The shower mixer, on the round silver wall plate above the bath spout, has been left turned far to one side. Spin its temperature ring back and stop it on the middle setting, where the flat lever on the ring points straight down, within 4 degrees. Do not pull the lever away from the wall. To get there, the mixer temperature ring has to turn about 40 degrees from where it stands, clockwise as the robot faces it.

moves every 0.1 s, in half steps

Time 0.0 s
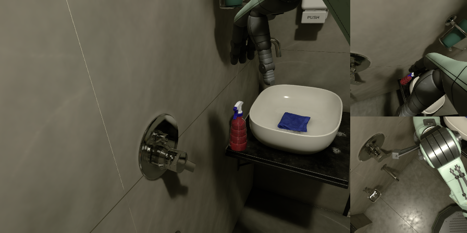C531 R536551380500600500475500597115t519487648i527625649m505626650r484626645e600557327

hold
R501506496504504503500t500503501i500496501m500496500r500496500
R498514489509510508500t500507501i500493501m500493500r500493500
R497522483514518513500t500510501i500491500m500490500r500490500
R496530477517522518500t500510500i500491500m500490500r500490500
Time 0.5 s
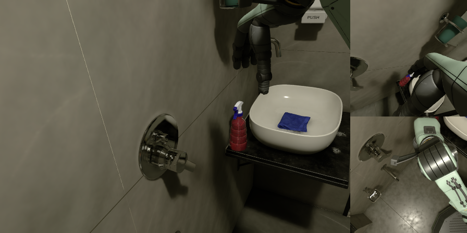C531 R535555378493599508486491599101t520496649i527615650m505617650r484617645e602562323

R495536475519522518500t500510500i500491500m500489500r500490500
R493540474521522518500t500504500i500498500m500498500r500494500
R491540474523522517500t500514501i500492501m500496500r500496500
R491544472523520517500t500502500i500498500
R489546471525516517500t500504500i500498500m500498500r500499500
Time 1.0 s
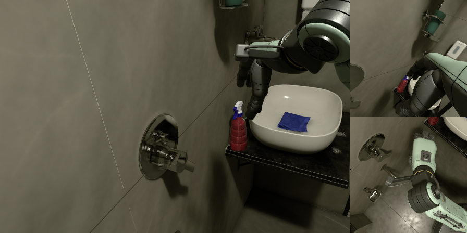C531 R532566372480593531509470595080t520508649i527607651m505608650r484608645e610574309

R485548471527514516500t500510500i500495500m500496500
R485548471530510514500t500497500i500501500m500499500
R483552470532506514500t500494499
R482554470532500514500
R481552472532496514500m500501500
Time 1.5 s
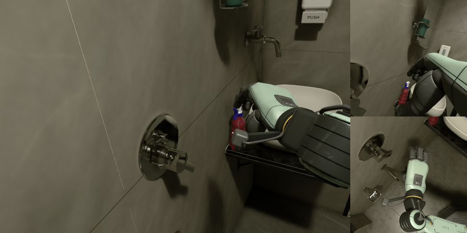C531 R527579365470576558520446581083t519505649i527608650m505607650r484608645e621583298

R482552476532494514500
R480552478530490514500
R480554478528484514500
R478554477528480514500
R478554479524476513500
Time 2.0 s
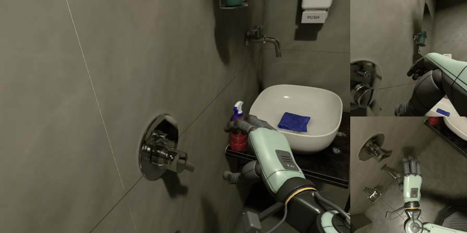C531 R521593359452552571519427566084t519505648i527608650m505607650r484608645e631588294

R477556481520474512500
R477552483516474511500
R476546487512474511500
R482536490507478507500
R487526493503484505500
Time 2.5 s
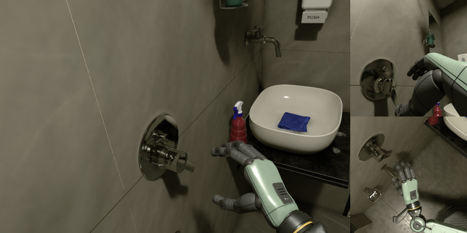C531 R514605354433538564511421560084t519505648i527608650m505607650r484608645e635590295

R493514496502490502500
hold
hold
R498500502t500502500i500502499
R483498515t500505500i500498499m500496500r500496500
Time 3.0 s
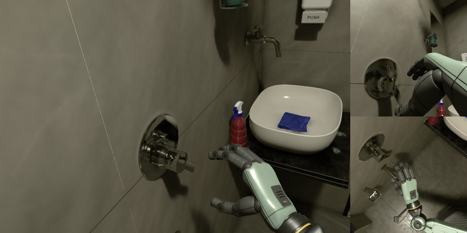C531 R512606354431538562510420560083t519506648i527608650m505607650r484608645e635590295

R466494530t500506500i500496500m500495500r500495500
R449492541500500498500t500506500i500494500m500495500r500495500
R440492547t500505500i500494500m500495500r500495500
R439494543502500498500t500505500i500495500m500495500r500495500
R444496536t500505500i500495500m500495500r500495500
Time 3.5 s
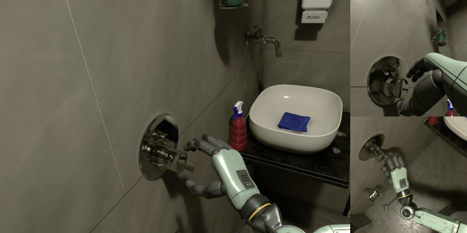C531 R497604366431537563509419558066t520514648i527600650m505599650r484599645e618581300

R454498526i500495500m500495500r500495500
R466500520t500504500i500495500m500495500r500495500
R479500512t500503500i500495500m500495500r500495500
R488498508t500504500i500495500m500495500r500495500
Rt500503500i500495500m500495500r500495500
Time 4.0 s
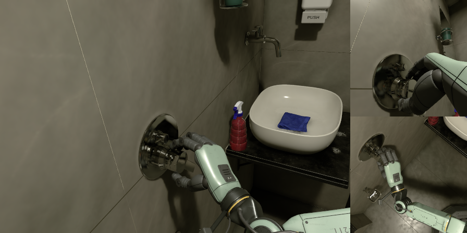C531 R490604370431537563509419558053t520520648i527592650m505591650r484591645e605570304

Rt500504500i500501500m500495500r500495500
Ri500498500m500499500r500495500
Rt501514498i500492499m500497499r500497500
Rt501524496i500486498m500493498
Rt502527494i500484497m500491497
Rt501527494i500482497m500489497r500499500
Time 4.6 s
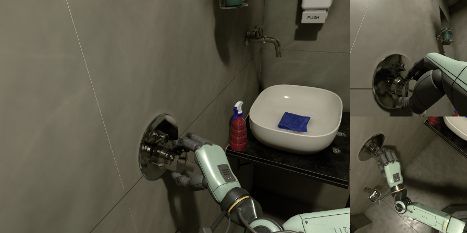C531 R490604370431537562509419558048t520523648i528591650m505590650r484586645e605570304

Rr500497500
Ri499482497
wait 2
R500500500489500506500
R502498502477500512500
R503498505473500515500
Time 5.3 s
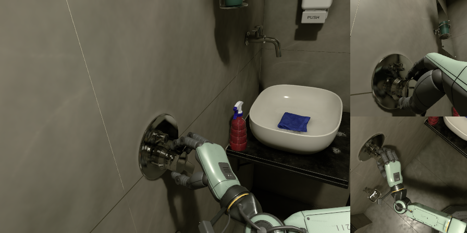C531 R490604370429540558514427567048t519523649i527591650m505590650r484583645e606572304

R503498505468500516500
R503498505468500518500
R503500505468500518500
R503500505466500518500
R503500505468500518500t503528494
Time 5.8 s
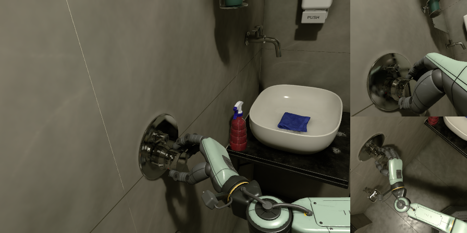C531 R490604370422542546525454585048t519523649i527590650m505589650r484583645e611576303

R503500505470498517500
R503500505473498513500
R502500502478500510500
R502500502482500509500
hold
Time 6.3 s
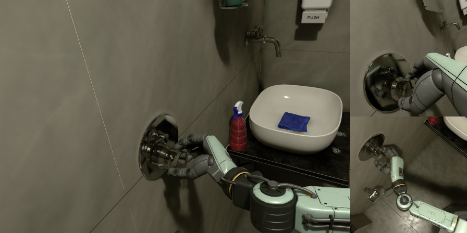C531 R491603370417541537529476593048t519523649i527590650m505589650r484583645e614578304

hold
R502502500t502521496i499487498m501493499
Rt501507499i500496499m500497499
R504500499t500499500i500501500m499500500
Rm500501500r500501500
R507500497t499500500r500502500
R509500496t499500500i500501500m500501500r500502500
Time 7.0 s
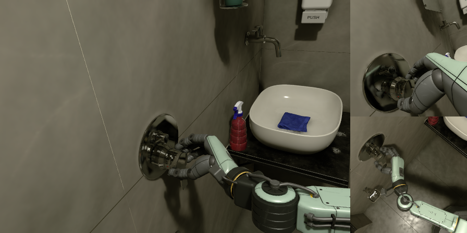C531 R491604370417542536529476593052t520520649i528592650m505591650r484584645e616579304

R514498491t499498500i500503500m500503500r500504500
R523498486t500493500i500507500m500506500r500508500
R537500477t500491500i500509500m500509500r500513500
R551500467t500490500i500510500m500510500r500514500
R561500457t500491500i500510500m500511500r500514500
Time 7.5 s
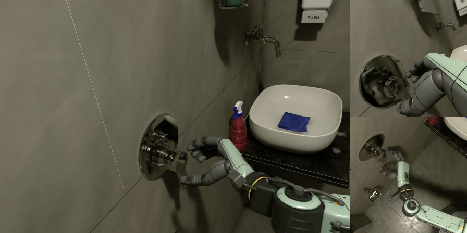C531 R500604365417542536529476593071t519511649i528602650m505600650r484598646e625585300

R563502449t500492500i500508500m501509500r500511500
R559504450i500504500
R549504457i499500500
R535502468i500499500
R525502478i500499500
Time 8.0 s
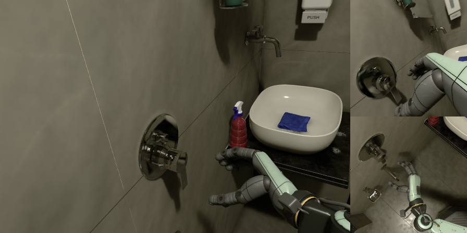C531 R515604353417542536529476593087t519503649i527609650m506609650r484609646e641592295

R513502488
hold
hold
hold
hold
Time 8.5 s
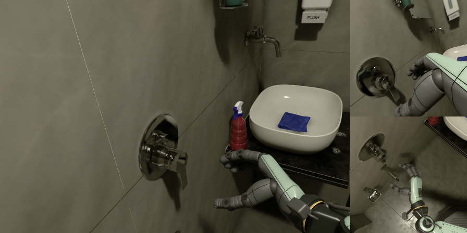C531 R517605351417542536529476593087t519503649i527609650m506609650r484609646e643593294

hold
hold
hold
hold
hold
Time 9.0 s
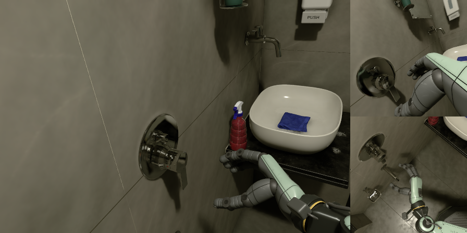C531 R517605351417542536529476593087t519503649i527609650m506609650r484609646e643593294

done
